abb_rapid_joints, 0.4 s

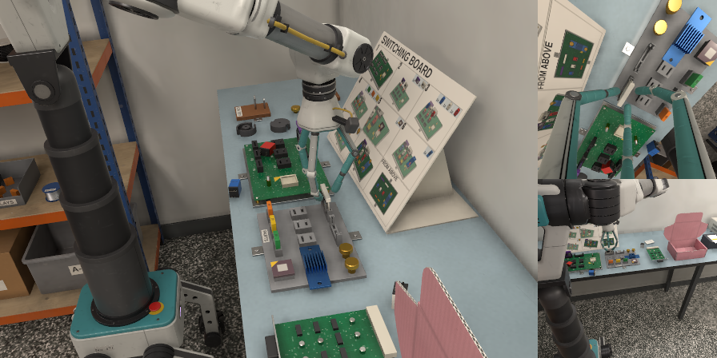R joints 87 46 -119 80 -87 59 33, 543 -267 56, 0 0 -100, -100 -1 0, 33, tips 0 -22 199, 20 12 199, -20 12 199. Torso joints 488. Base. Camera 388 -1090 616, 5 84 -53, 99 -12 -9
MoveAbsJ [87.1,46.2,-119.3,80.4,-87.0,58.6,33.2], vmax, fine, tool0;
g_MoveTo 32.9;
Set_thumb [0.0,-22.5,199.4];
Set_index [20.0,12.1,199.2];
Set_middle [-19.5,11.7,199.3];
Set_torso [487.5];
Set_base [0.0,0.0,0.0];

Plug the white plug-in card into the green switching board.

MoveAbsJ [86.5,46.0,-119.3,80.0,-87.1,58.1,33.1], vmax, fine, tool0;
g_MoveTo 17.7;
Set_thumb [0.0,-13.6,199.4];
Set_index [13.7,7.8,199.1];
Set_middle [-12.5,7.5,199.3];
Set_base [0.0,-0.1,0.0];
